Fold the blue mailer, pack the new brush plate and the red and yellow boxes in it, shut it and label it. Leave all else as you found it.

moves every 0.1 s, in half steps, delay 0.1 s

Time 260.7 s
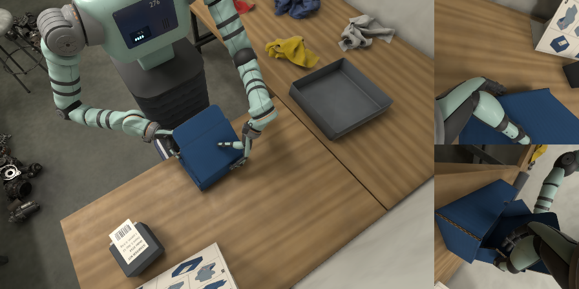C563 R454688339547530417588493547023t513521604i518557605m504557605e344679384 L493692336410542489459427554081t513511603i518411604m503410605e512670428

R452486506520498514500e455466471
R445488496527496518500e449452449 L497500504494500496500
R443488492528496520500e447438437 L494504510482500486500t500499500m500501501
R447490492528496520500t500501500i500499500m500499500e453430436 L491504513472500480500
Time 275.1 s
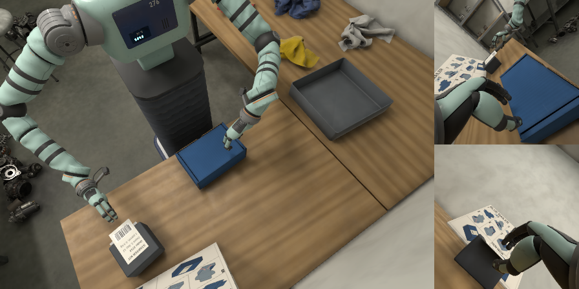C563 R401696287555558441541419458030t512518604i518561605m503561605e323647363 L499685347497600502573501568033t513485605i518439605m504439605e532656430

Lt500498500i500500501m499500500
Li500499500m500499500
L500498504
Li500499500
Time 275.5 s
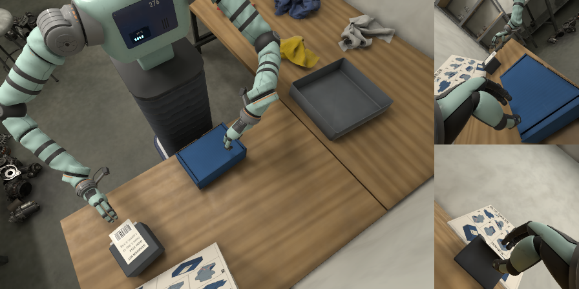C563 R401696287555558441541419458030t512518604i518561605m503561605e323647363 L499685347497600502574501568031t513482605i518440605m504439605e532656430

R502496504
hold
hold
R511498486501502497500
R518500469
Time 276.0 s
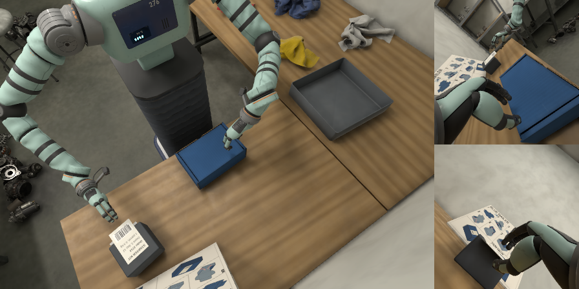C563 R402696286556558441540419458030t512518604i518561605m503561605e324648362 L499685347497600502574501568031t513482605i518439605m504438605e532656430

R519500471499502498500
R519498475
R517498480
R515498486
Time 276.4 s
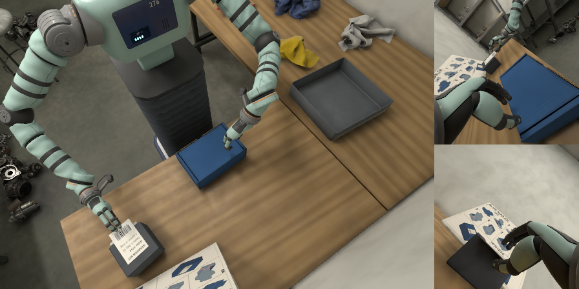C563 R406696279556557440539418458030t512518604i518561605m503561605e329651358 L499685347497600502574501568031t513482605i518439605m504438605e532656430

R511498495
hold
hold
R499496503t501502500i500497500m500498500
Rt501504500i500495500m500495500
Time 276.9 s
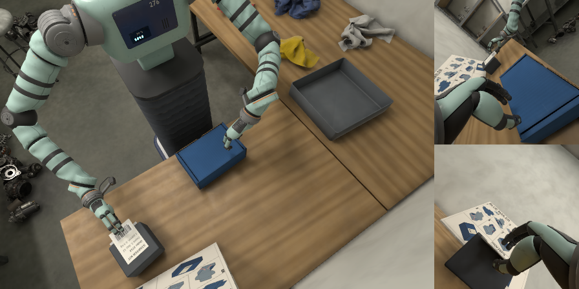C563 R407697278555558440539418458030t512518604i518560605m503560605e330652357 L499685347497600502574501568031t513482605i518439605m504438605e532656430

Rt500504500i500495500
Rt500504500i500495500m500495500
Rt500503500i500495500m500495500
Rt500503500i500495500m500495500
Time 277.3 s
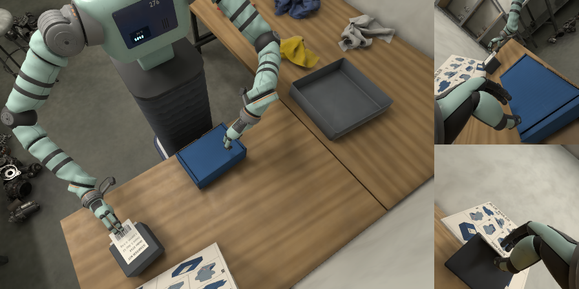C563 R407697278555558440539418458019t513523604i518554605m503554605e330652357 L499685347497600502574501568031t513482605i518439605m504438605e532656430

Rt500503500i500495500m500495500
Rt500503500i500495500m500495500
Rt500504500i500495500m500495500
Rt500504500i500494500m500495500
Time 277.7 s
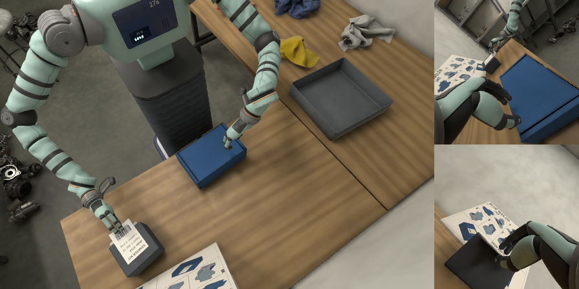C563 R407697278555558440539418458009t513526604i518548606m503548605e330652357 L499685347497600502574501568031t513482605i518439605m504438605e532656430

Rt500504500i500494500m500495500
Rt500504500m500495500
Rt500504500
Rt500505500m500499499
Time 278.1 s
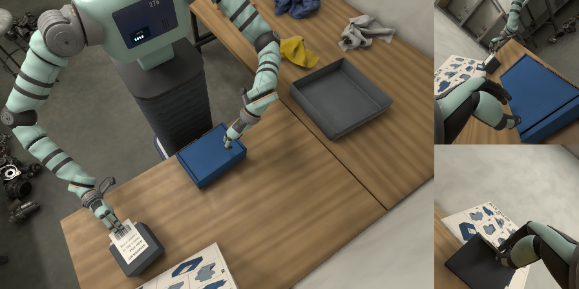C563 R407697278555557440539418458003t513529605i518544606m503544606e330652357 L499685347497600502574501568031t513482605i518439605m504438605e532656430

Rt500504499i499495499m500498499
Rt501510497i499491497m501495498
Rt501515494i499487495m501493497
Rt502516494
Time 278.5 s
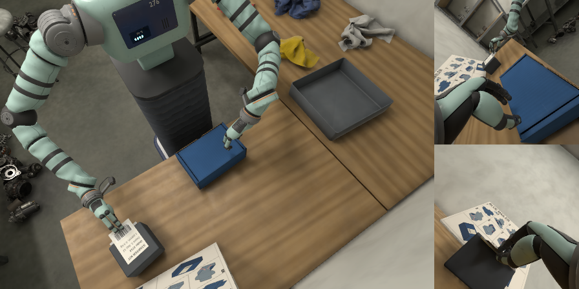C563 R407696278556557440539418458000t513531605i519542605m504543606e330652357 L499685347497600502574501568031t513482605i518439605m504438605e532656430

Rt501515494m500493496
hold
Rt501516494
hold
hold
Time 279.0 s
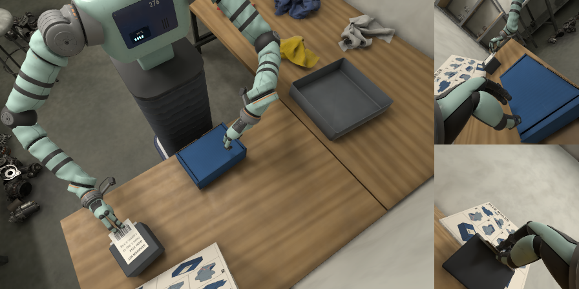C563 R407696278556557439538418458000t514530604i522539605m503542605e330652357 L499685347497600502574501568031t513482605i518439605m504438605e532656430

R499492507
R497484508
R495478512
R494470514i494490495m501496498 L500496504
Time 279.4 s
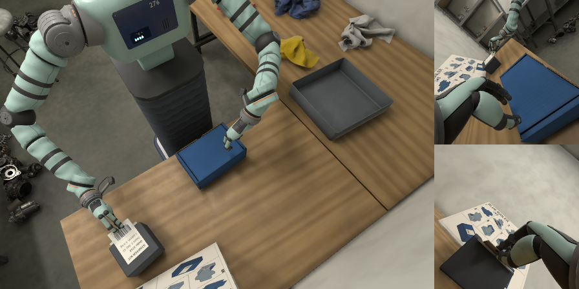C563 R407694278555557440539418457000t513531604i521539604m503541604e328650358 L500685347497600502574500568031t513482605i518439605m504438605e532656430

R493462512500500500500
R492454511e479472502
R494442510
R496430511t503515494
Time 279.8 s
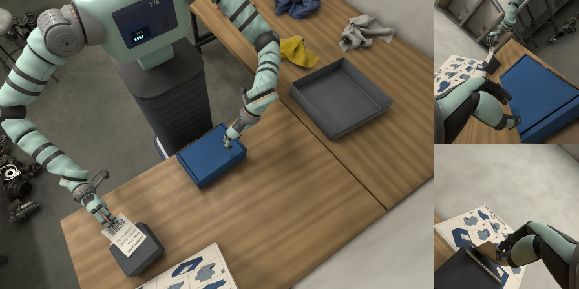C563 R405684281555558440539418457000t513532604i521538604m504542605e323644359 L499685347497600502574500568031t513482605i518439605m504438605e532656430

R503430521
R516434532498500501500
R539458548499500503500e494494505
R561484561499500503500e511512495
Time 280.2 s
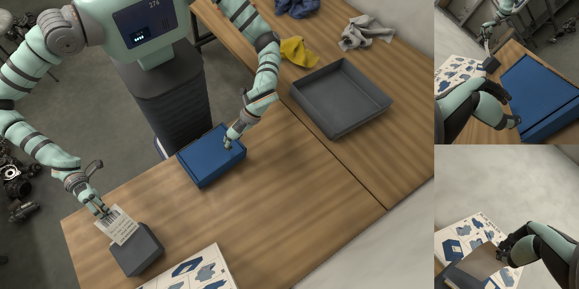C563 R409672287554558440540419457000t513532604i521538604m504542605e319639362 L499685347497600502574501568031t513482605i518439605m504438605e532656430

R570496566497500504500e518524491
R569498564498500505500e522526487
R569498564498500505500e528528484
R570496566498498505500t504515494i495490495e533534486
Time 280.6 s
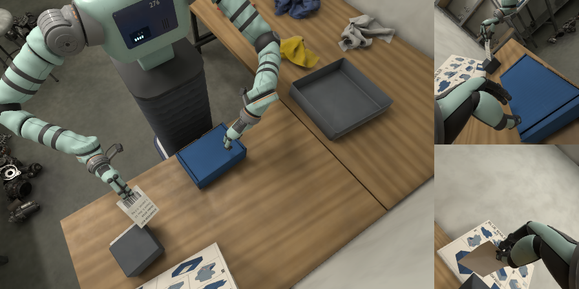C563 R424672301552559439542420458000t513532604i521538604m504542605e324645359 L500685347497600502574500568031t513482605i518439605m504438605e532656430

R568496567500498504500
R568498567500500504500
R568498567498500505500i498491496
R567496565498498505500
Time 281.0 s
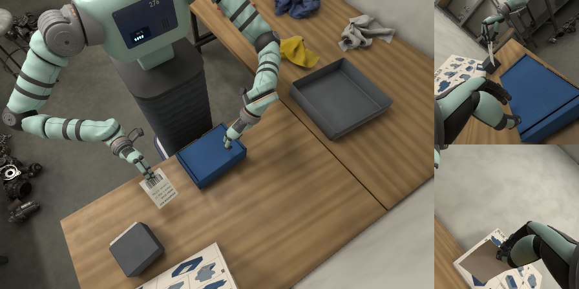C563 R440672315550561438545421458000t514532604i517540605m504541604e334656357 L500685347497600502574501568031t513482605i518439605m504438605e532656430

R569498564500498504500
R570498566500498504500i501491496
R567496565498500505500e573560518
R567496565498500505500
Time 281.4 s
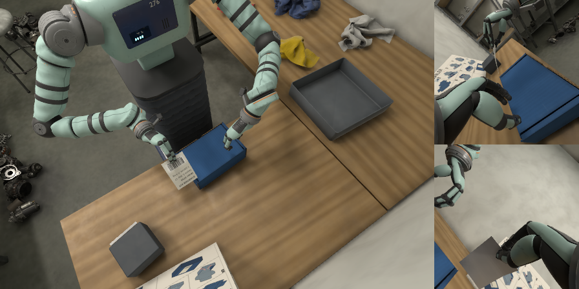C563 R455672329548562438548422459000t515533604i517541605m504540604e349669359 L500685347497600502574500568031t513482605i518439605m504438605e532656430

R564496562
R559496558499498503500t501514494i499489495
R548498548500498504500
R533498535
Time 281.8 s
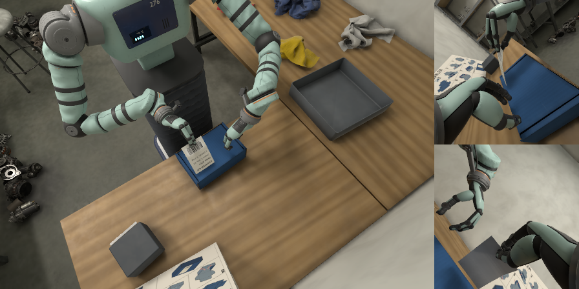C563 R469672341546563438550424459000t515533603i517541605m504540604e365678364 L500685347497600502574501568031t513482605i518439605m504438605e532656430

R516496519
Rt500513495m500498499
R498498501
hold
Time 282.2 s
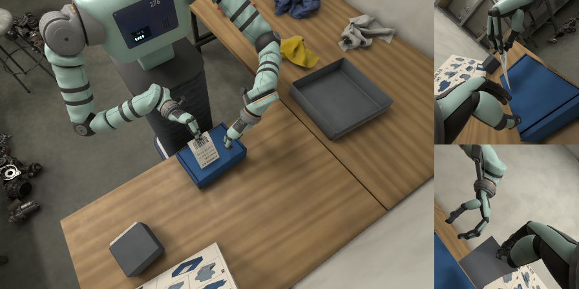C563 R471672344546564438551424459000t515533603i516541605m504540604e367679365 L500685347497600502574501568031t513482605i518439605m504438605e532656430

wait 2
R498498501
hold
R496498502
Rt499513495
R498498501
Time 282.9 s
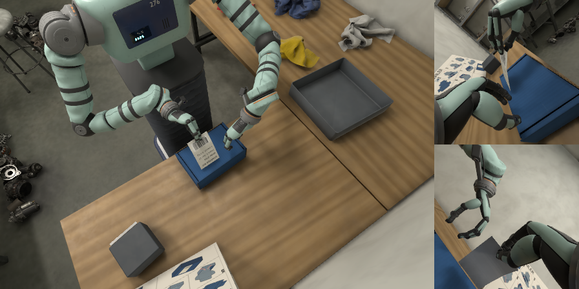C563 R471672344546564438551424459000t514533604i516541605m504540604e367679365 L500685347497600502574501568031t513482605i518439605m504438605e532656430

hold
R501502502496500497500
R504510505489500492500
R505514506487500486500
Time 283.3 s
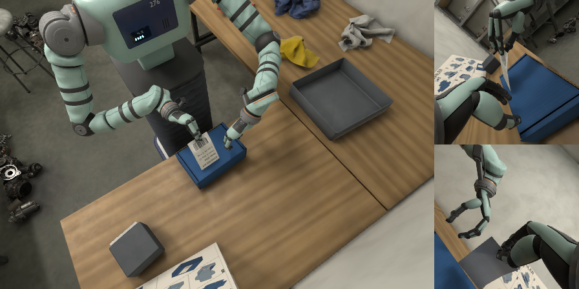C563 R471673344548560436548421462000t514533604i516541605m504541604e367679366 L500685347497600502574501568031t513482605i518439605m504438605e532656430

R505516506487498486500
R503516505488498490500
R500514504
R499512503
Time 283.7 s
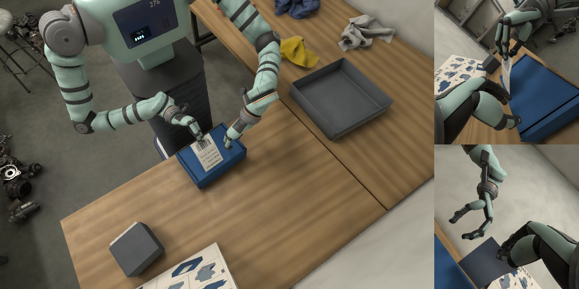C563 R472677344552551432543415469000t514533604i516541605m504541604e366680369 L500685347497600502574501568031t513482605i518439605m504438605e532656430

R500512500
R495516504499500498500
R488524517496500497500t498513495
R484530521494500496500 L486500494m500501500
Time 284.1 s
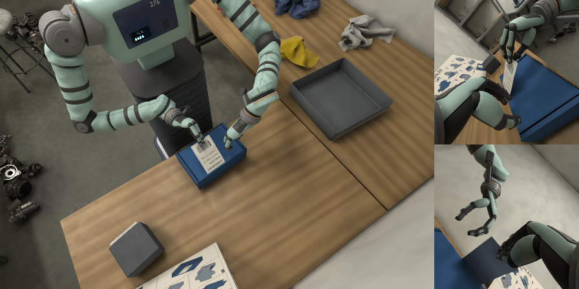C563 R471682346553550431542414470000t514533604i516541605m504541604e364681371 L500685347497600502574501568031t513482605i518439605m504438605e532656430

R485530519496500495500 L467504478
R487530515496500495500 L449510465499500498500t500499500i500501500
R490530512496500495500 L438512455m500501500
R491532509496500495500 L439514457
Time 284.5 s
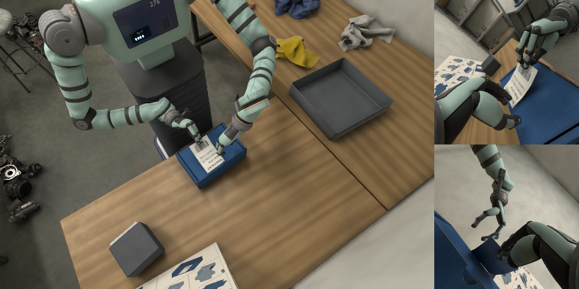C563 R469689349555545430539412473000t513533604i516541605m504541605e362682374 L490687340498600502574500568030t513482605i518439605m504439605e526656422

R493530508494500496500 L452514466
R497522508 L467516478
L478518486
L485518492
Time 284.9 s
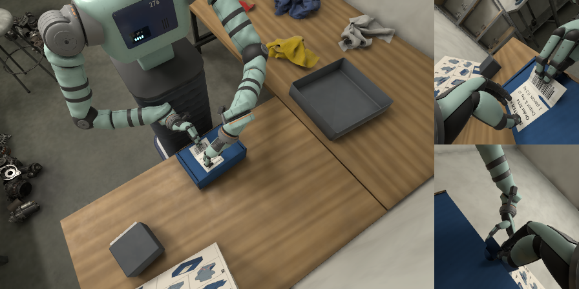C563 R468694350555542428537410476000t513533604i516541605m504541605e363682375 L482692333498600502574500568029t513482605i518440605m504440605e519657416

L492516497499500498500
R498498501 L496514500
L498512501
L499508503
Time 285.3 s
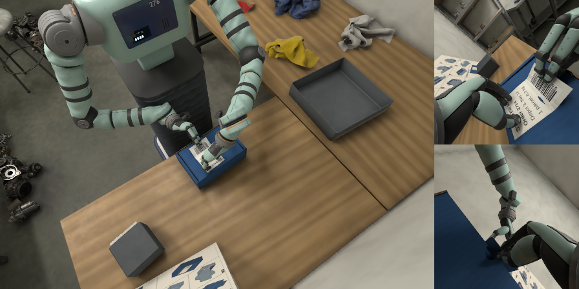C563 R468694350555543428537411476000t513533604i516541605m504541605e363682375 L480695333498600502574500568029t513482605i518440605m504441604e517658416

hold
Lm500499501
L501506502
hold
Lt500499500
R501494502 Lm500498502
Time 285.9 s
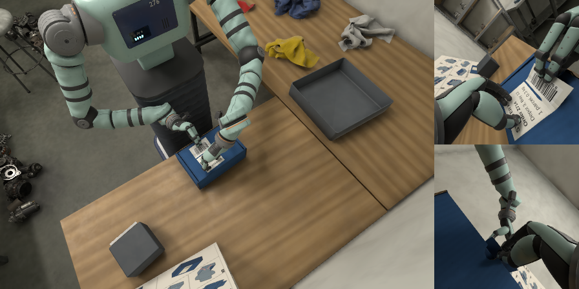C563 R468694350555543428537410476000t513533604i516541605m504541605e363682375 L480695333499600502574500568029t513482605i518440605m504441605e517658416

R503490501
R503490501t499507498i500495498m500499500 Lm499498502
Rt501500500i500501500m500499500 L502506504m499497502
R501496502t500499500m500501500 Lt500498500
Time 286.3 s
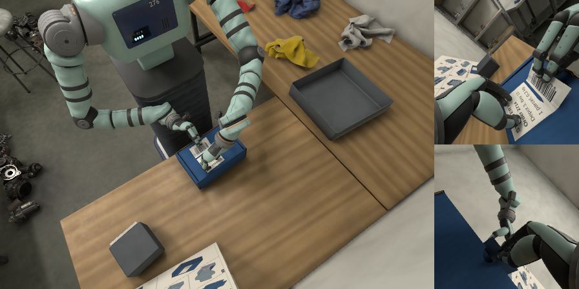C563 R468693350555543428537411476000t513532604i516542605m504541605e363682375 L480695332498600501574500568029t513482605i518440605m503441605e517658416

Rt500499500i500502500m500502500
Rt500498500i500502500m500503500 Lm500496502
Rt500498500i500503500m500504500
Rt501491500i500510500m500510500
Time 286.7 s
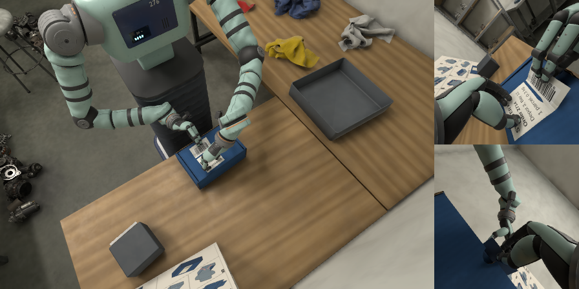C563 R469693350555543428537410476002t512530604i516544605m504544605e363682375 L480695333498600501574500568029t512482605i518440605m503441605e517658416

Rt501490500m500510500 Lt500498499m500496502
Rt501490500i501507500
Rt500492500
R497498504 Lt500501500
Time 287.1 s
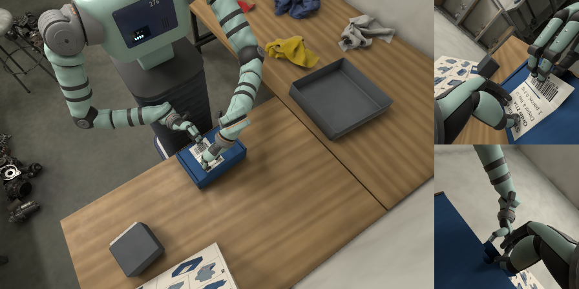C563 R469693350555543428537411476019t513522604i517553605m504553605e363682375 L480695333498600501574501568027t513480604i518440605m503441605e517658416

R494498510i501501500 Lm500495502
R488496517
R486496520 L502506504502500499500
R482496522508498503500 Lm499494503
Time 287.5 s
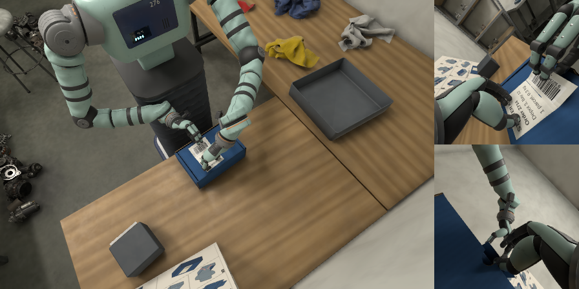C563 R467692352555543428538411476021t513520604i518554605m504554605e361682377 L480695333498600501574501567027t513481604i518440605m504441605e517658416

R478496524518494509500 Lt500501501
R477496527524492513500t500498500 L503506501
R475494530527490514500
R474494533529490515500t500499500 Lt497501500m499497501
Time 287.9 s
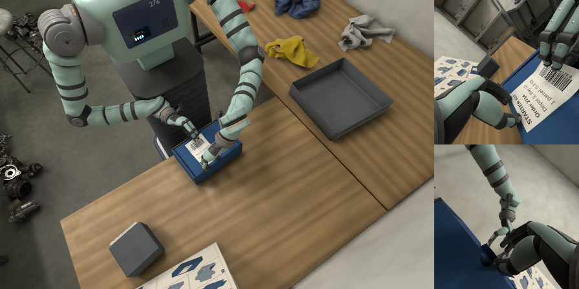C563 R463693357555558440546419464022t513519604i518554605m504554605e355681377 L480695333498600502574500567029t516480605i518440605m503436607e517658416

R475494530529490515500t500501500 Lm500503498
R480504523524490513500t500504500 Lt495502500m501504498
R486520518518494509500 Lt495502500
R494532510512496505500t500504500 Lt495502500
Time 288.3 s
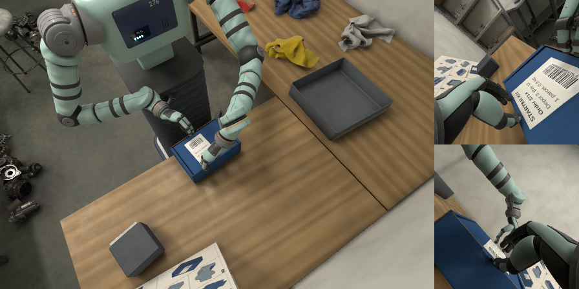C563 R458695363552573455556431453020t513522604i518554605m504554605e350678376 L480695333498600502574500568028t515481604i517441605m504439606e517658416

R499538503 Lt495502500m500501500
R502534499501500502500 Lt495502500
R503528496
R507530492m500497501 L501506506
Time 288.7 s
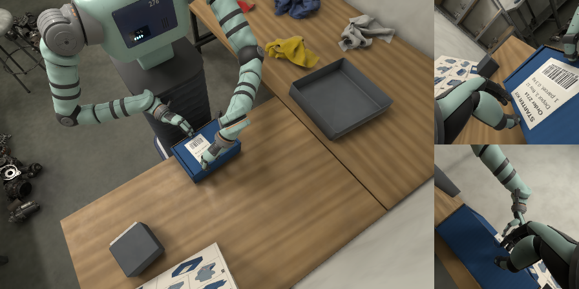C563 R458700363552573456556432453021t513524604i518557605m504558604e350678376 L480695333499600502574500568028t512481604i517440605m504440606e517658416

R513530485 L495506512
R515530481i499495500m500493502 L489508519i501500500
Ri499494499m500493502 L481508529t501501501e498524523
Rm500493503 L469508537t502501501i505502501e497526526
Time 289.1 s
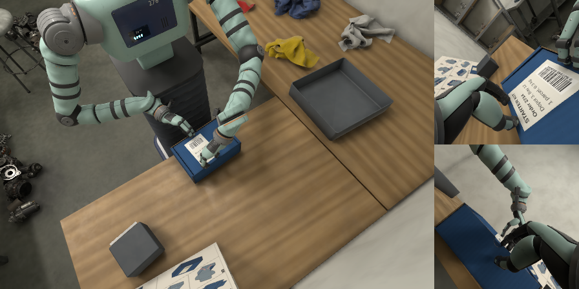C563 R459700363553572456556431454019t513524604i518556606m504555602e350678376 L479695336499600500572500569033t508482604i512436605m502437606e518660419

R502500499500500500500t500497500i500498499m500498504 L505500491500502500500i507505500e499494494
Rm500500505 L514500482503502501500t507503501i508508500m502506499
R504504494i500502501m500502504 Lt504502500i504506499m501503499
Ri500503500m500502503 Li500501500m500501500
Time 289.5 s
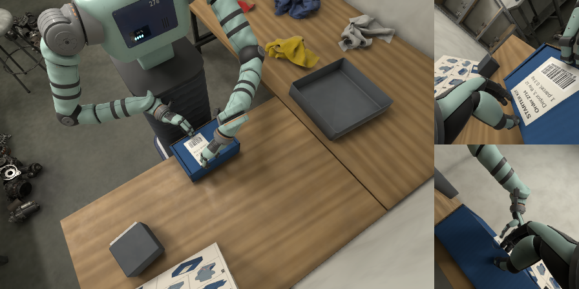C563 R458699363554571455555430455020t513522604i518554605m504554605e350678376 L480695335499600501572500569029t511482605i519441605m503441605e518659418

Ri500502501m499503503 Lt504501500i499499500m500499500
Rt500501500i501500500m499499500 Lt503500500
Rt500505499i500497499m500497499 L500502500i499499500
R505504493t501507499i500495499 L501502497t501499500i499499500
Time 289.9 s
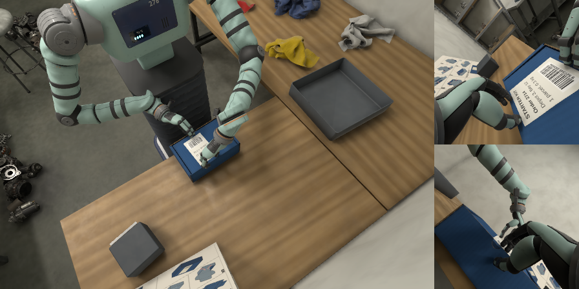C563 R459699363554571455555430455020t513523604i518555605m503554605e350678376 L479695335499600501573500569030t514483605i518441605m503440605e517659418

R506502490 L503502496
R507502488 L507502492i499498500
R513502480m500498500 L513502485t500498500
R518502473t500503499 L516502479
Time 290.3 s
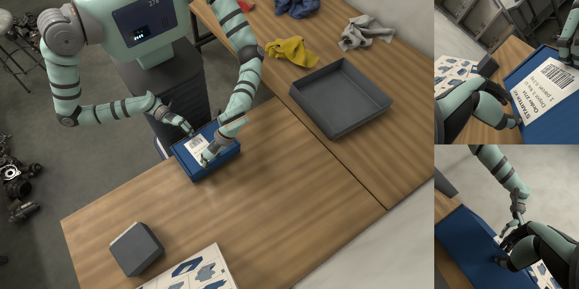C563 R460699361554572455555430455014t513526604i518552605m504553604e351678374 L481695333499600501573500569030t514483605i517440605m503440605e517658417

R521502470 L520502472t499498500
R523502469 L521502470
R524502468 L522502472
R523502469 L522502472t498498499
